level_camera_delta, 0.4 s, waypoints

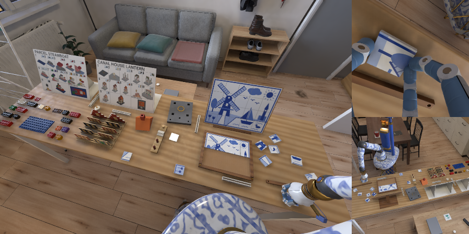R 528 775 93, 2 100 -1, -97 2 25, 33, tips 0 -60 149, 6 3 146, -6 3 146. Base. Head 45 54. Camera 790, 0 81 59, 100 0 0

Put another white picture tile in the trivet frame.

R496490502500501500485t500506501i496498498m505498498 B500500500
